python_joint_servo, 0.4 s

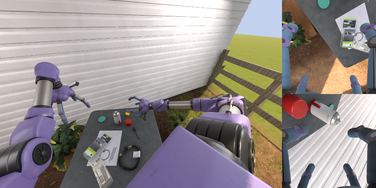R joints -31 75 107 -19 7 96, 584 -433 205, 83 38 -41, 48 -10 87, 139, tips 0 -83 179, 75 0 179, 0 76 179, -75 0 179. L joints 72 -23 36 47 -141 138, 737 -27 357, 0 0 -100, -45 -89 0, 195, tips 0 110 179, 110 0 179, 0 -110 179, -110 0 179. Camera 83 -60 824, 58 -55 -60, -69 -72 0
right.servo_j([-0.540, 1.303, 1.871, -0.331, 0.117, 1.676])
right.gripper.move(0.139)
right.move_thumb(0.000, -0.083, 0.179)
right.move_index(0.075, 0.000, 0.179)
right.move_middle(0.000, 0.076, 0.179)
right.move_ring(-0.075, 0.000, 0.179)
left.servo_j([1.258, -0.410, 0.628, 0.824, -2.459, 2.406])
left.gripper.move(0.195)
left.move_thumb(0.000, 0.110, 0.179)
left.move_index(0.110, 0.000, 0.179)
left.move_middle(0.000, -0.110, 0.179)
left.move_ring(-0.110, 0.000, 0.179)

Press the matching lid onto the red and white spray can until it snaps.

right.servo_j([-0.511, 1.177, 2.010, 0.209, -0.323, 1.304])
right.gripper.move(0.114)
right.move_thumb(0.000, -0.068, 0.179)
right.move_index(0.065, 0.000, 0.179)
right.move_middle(0.000, 0.065, 0.179)
right.move_ring(-0.065, 0.000, 0.179)
left.servo_j([1.258, -0.410, 0.630, 0.824, -2.460, 2.406])
